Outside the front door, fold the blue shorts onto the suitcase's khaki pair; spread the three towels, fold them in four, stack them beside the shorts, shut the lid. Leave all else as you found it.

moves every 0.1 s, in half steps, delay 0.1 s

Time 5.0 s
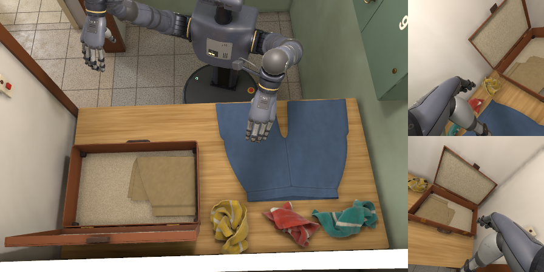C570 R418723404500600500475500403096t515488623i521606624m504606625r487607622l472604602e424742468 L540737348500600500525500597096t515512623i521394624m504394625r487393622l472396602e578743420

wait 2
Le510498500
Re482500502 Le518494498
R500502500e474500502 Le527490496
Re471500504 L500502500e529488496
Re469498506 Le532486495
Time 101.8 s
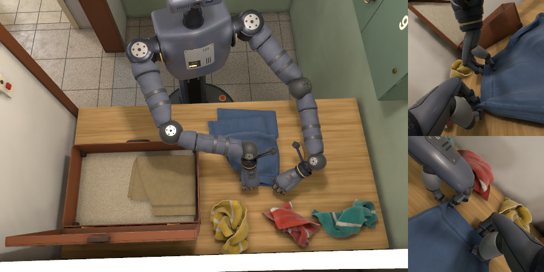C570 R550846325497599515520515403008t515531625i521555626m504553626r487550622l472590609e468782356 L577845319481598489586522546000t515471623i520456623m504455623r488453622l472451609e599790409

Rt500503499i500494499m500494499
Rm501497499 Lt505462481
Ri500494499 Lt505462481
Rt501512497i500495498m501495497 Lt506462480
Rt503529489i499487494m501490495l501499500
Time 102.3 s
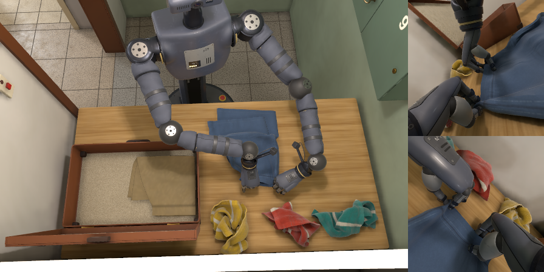C570 R550846324497599515520515403005t515530625i521551626m504550627r487547622l472590609e467782356 L577846319480597489586523546000t515467622i521453624m505458623r488454622l472451609e599791409

Rt505543478i498480489m501486492l501498501 Lt506462480
Rt506546474i497477487m501485491
Rt506544475l500498501 L500500500
R500498500 L500496500
R499494502i497475487l500499500 L500492500
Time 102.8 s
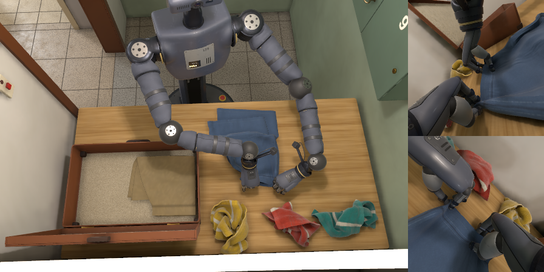C570 R550846325497599515520516403000t515536624i521552626m504550626r487547622l472588610e468782356 L577845319480597489586523546000t514466622i521453625m505458623r488454622l472451609e599791409

R499486502m502484491 L500486500
R501480503t506542475l500501500 L501480503
R499474504498500499500i497473486 L498472506
R500468507497498498500t506541476m503484491 L499468509501498498500e522482515
R499464509496498499500 L499464512501496498500e527480521
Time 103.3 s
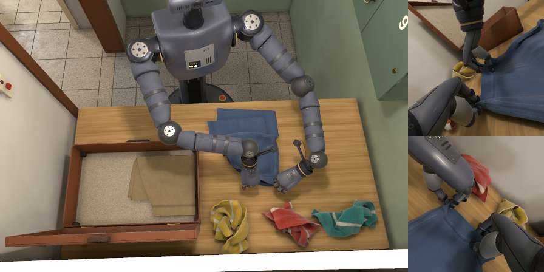C570 R550841326497599515520515403000t515538623i522554626m502550626r487547622l472587610e467781355 L577840320481597489586522546000t514466622i521453625m505458623r488454622l472451609e601789410

R498462511496498499500 L500462514501494498500e528482523
R499460512494498498500i497471485 L500460517501494498500e528482526
R499456512494498498500i497470485 L500458517501494498500
R498458513496496499500e493474493 L500460517503496499500
R497458512496498499500t505539476e493470493 L502458516502496501500
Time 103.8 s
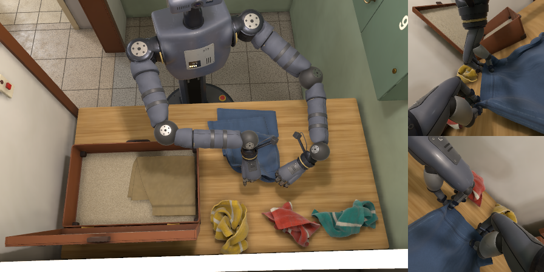C570 R550830328498600509522510403000t516540623i522555627m503551627r487547622l472587610e464776353 L577830324483598489584520551000t514466622i521453625m505458623r488454622l472451609e608784417

R497460512494498498500 L499460516501494498500
R499460512494498498500t505539476 L500460517501494498500
R499458512496498499500 L499458516501496498500
R499458512496496499500 L499458516501496498500
R497458512494496498500 L500460517501494498500
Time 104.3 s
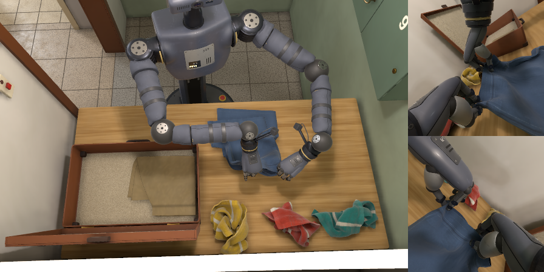C570 R550819331499600504524504403000t517541623i522555627m503551627r487547622l472587610e462769352 L577819328485598490581519555000t514466622i521453625m505458623r488454622l472451609e613779422

R497462512494498498500 L500462514
R499470509496498499500 L499470512501496498500
R501480506 L500480507
R499490502
hold
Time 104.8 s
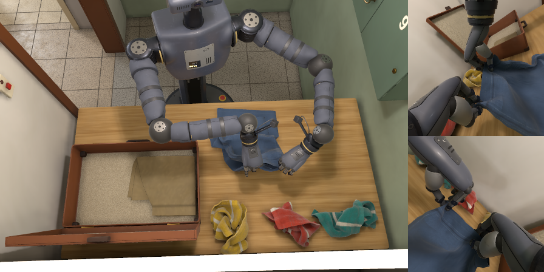C570 R549811333500600500527500404000t517541623i522555627m503551627r487547622l472587610e461765351 L577811332486599490580517558000t514466622i521453625m505458623r488454622l472451609e616775425

L500500500
hold
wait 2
R498488503497500498500 L499488502499498502500e504490505
R497476505494498498500 L498476503498496503500
R496460507492496497500 L497462508496496502500
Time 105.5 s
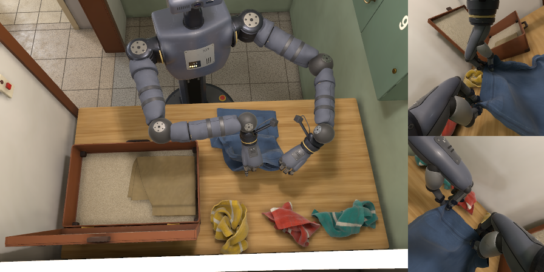C570 R549810334501600499527499404000t517541623i522555627m503551627r487547622l472587610e461765351 L577809331485598489579518559000t514466622i521453625m505458623r488454622l472451609e617774426

R494452508492496497500 L496452509495496504500
R493446507491496496500 L496446509497494505500
R493446507489496498500e491464499 L494448508497494505500
R493446507489496498500 L496448507496494507500
R493446507491496496500 L497446508496494507500e508478513
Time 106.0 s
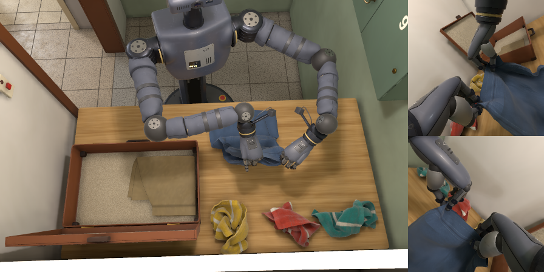C570 R548796335503599490530490405000t517541623i522555627m503551627r487547622l472587610e458758350 L576796333482597485575524562000t514466622i522453625m505458623r488454622l472451609e619771429

R494448508491496496500 L496448509497494505500
R493448510491496496500 L496448509495494504500
R492448509491494496500 L496448509494494506500
R493446507491494496500 L497448508496494507500
R493446507491496496500 L496448507497496505500
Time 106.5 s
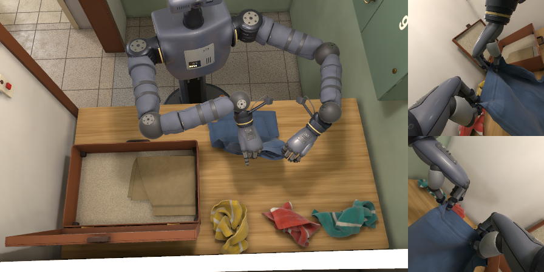C570 R546782337508598482534480408000t517541623i522555627m503551627r487547622l472587610e455751350 L575782336478595479570530565000t514465622i522453625m505458623r488454622l472451609e621766433

R493446507489496498500 L494448508495496504500
R493446507489496498500e488468504 L496448509494494506500
R493450507491496496500e489468505 L497450508496494507500
R494458508492496497500 L497460508497496505500
R495470504 L497470505
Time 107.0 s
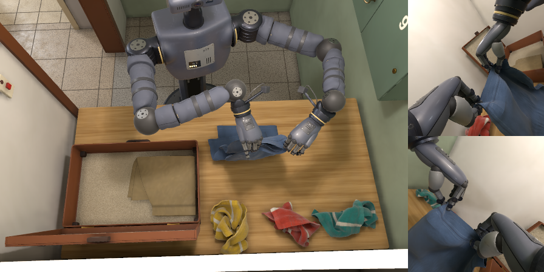C570 R545768339512596473537471412000t517541623i522555627m503551627r487547622l472587610e453743351 L574768337474593474565537566000t514465622i522453625m505458623r488454622l472451609e622763435

R497484501498498499500 L499484502499498502500
hold
hold
hold
R499498502
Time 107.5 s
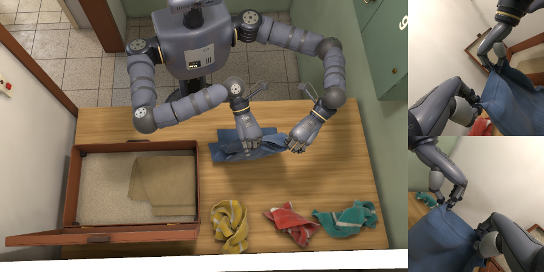C570 R544766339512595472538469413000t517541623i522555627m503551627r487547622l472587610e452741352 L574765338474593473564538567000t514465622i522453625m505458623r488454622l472451609e622762435

R499494502 L499496502e502490501
R499484502 L500486500e502482501
R499476502e500478500 L500476500e500472500
R499468502e500470500 L499468502e500466500
R499458502e500460500 L499458502e500458500
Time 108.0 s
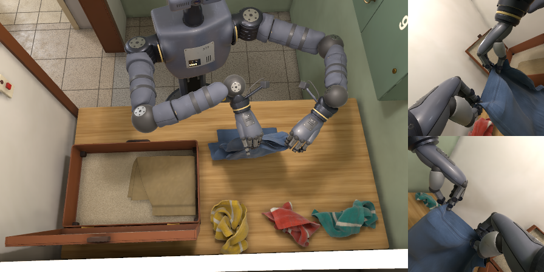C570 R544762339512595472538469413000t517541623i522555627m503551627r487547622l472587610e452739351 L574762338474593473564538567000t514465622i522453625m505458623r488454622l472451609e622758435

R499450502e500452500 L499452502e500454500
R499444502e501450503 L499446502e499452497
R500448500e501456503 L500450500e499456497
R500458500e500464500 L500460500e499464497
R498462499e500462500 L500462500e500464500
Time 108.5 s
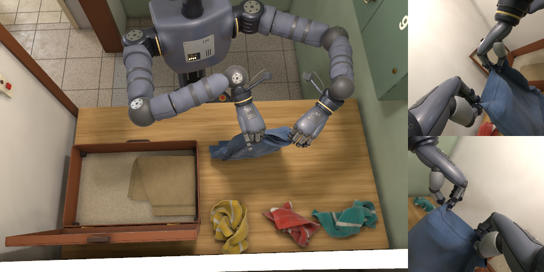C570 R544749339512595472538469413000t517541623i522555627m503551627r487547622l472587610e452727352 L574749338474593473564538567000t514465622i522453625m505458623r488454622l472451609e622746435

R498462499e500462500 L500462500e500462500
R499462502e500462500 L499462502e500462500
R499462502e500462500 L499462502e500462500
R499462502e500462500 L499464502e500462500
R499462502e500462500 L500464500e500462500
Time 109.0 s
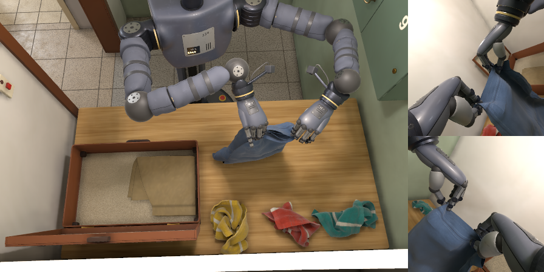C570 R544739339512595472538469413000t517541623i522555627m503551627r487547622l472587610e452716352 L574739338474593473564538567000t514465622i522453625m505458623r488454622l472451609e622736435

R499462502e500462500 L500462500e500462500
R498460499e500462500 L500462500e500462500
R498460499e500462500 L499460502e500462500
R499458502e500460500 L499458502e500460500
R499460502e500460500 L499460502e500460500
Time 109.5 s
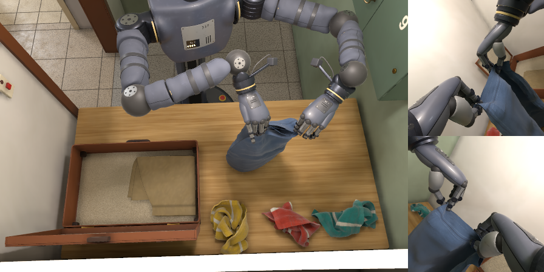C570 R544728339512595472538469413000t517541623i522555627m503551627r487547622l472587610e452706352 L574728338474593473564538567000t514465622i522453625m505458623r488454622l472451609e622726435

R499458502e500460500 L500460500e500460500
R499458502e500460500 L500460500e500460500
R499458502e500460500 L500458500e500460500
R499460502e500460500 L499460502e500460500
R499458502e500460500 L499460502e500460500
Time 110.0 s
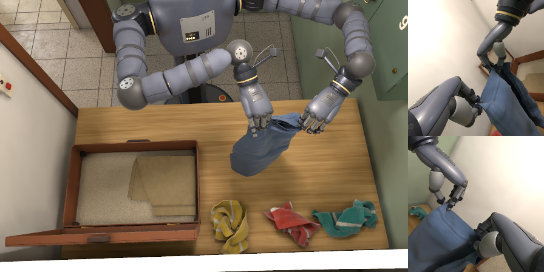C570 R544718339512595472538469413000t517541623i522555627m503551627r487547622l472587610e452695352 L574717338474593473564538567000t514465622i522453625m505458623r488454622l472451609e622715435

R499458502e500460500 L499460502e500460500
R499460502e500460500 L500460500e500460500
R500460500e500460500 L500460500e500460500
R500460500e500460500 L499462502e500460500
R499468502e498464499 L499468502e501464503
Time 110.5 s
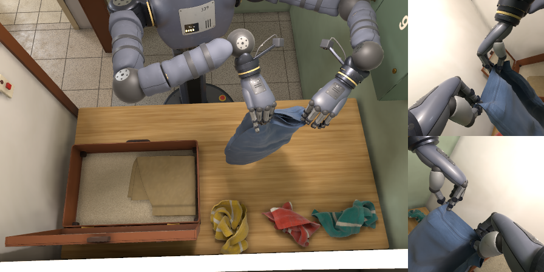C570 R544707339512595472538469413000t517541623i522555627m503551627r487547622l472587610e452684352 L574707338474593473564538567000t514465622i522453625m505458623r488454622l472451609e622704435

R499478502e498474499 L501480503e501474503
R497488501e498486499 L502490501e502486501
L500496500
hold
R500498500
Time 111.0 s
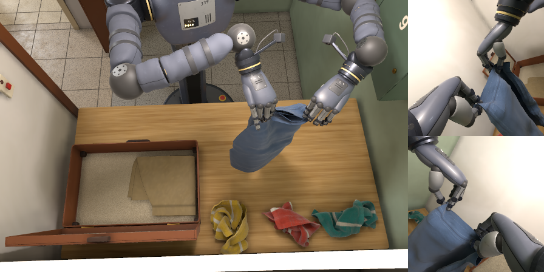C570 R544703339512595472538469413000t517541623i522555627m503551627r487547622l472587610e452679351 L574703338474593473564538567000t514465622i522453625m505458623r488454622l472451609e622698435

hold
hold
hold
hold
hold
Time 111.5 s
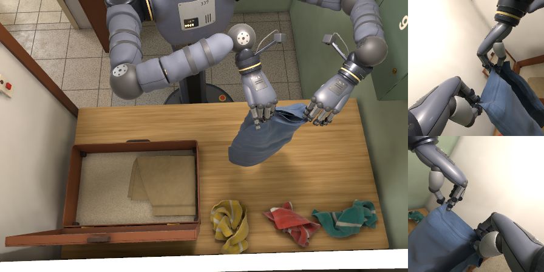C570 R544703339512595472538469413000t517541623i522555627m503551627r487547622l472587610e452679351 L574703338474593473564538567000t514465622i522453625m505458623r488454622l472451609e622699435

hold
hold
hold
hold
hold
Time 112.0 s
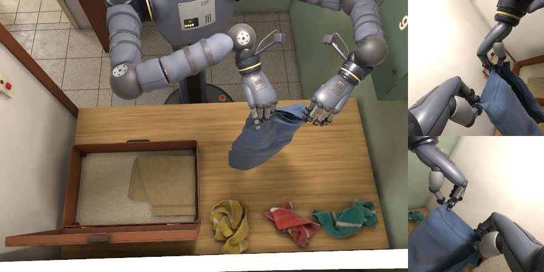C570 R544703339512595472538469413000t517541623i522555627m503551627r487547622l472587610e452679352 L574703338474593473564538567000t514465622i522453625m505458623r488454622l472451609e622698435

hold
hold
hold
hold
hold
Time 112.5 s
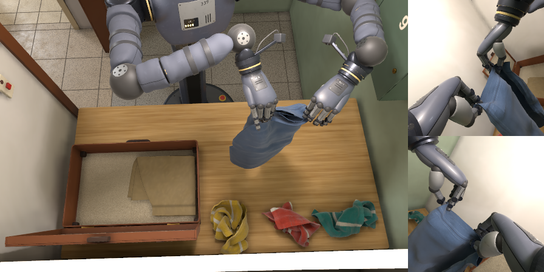C570 R544703339512595472538469413000t517541623i522555627m503551627r487547622l472587610e452679352 L574703338474593473564538567000t514465622i522453625m505458623r488454622l472451609e622698435

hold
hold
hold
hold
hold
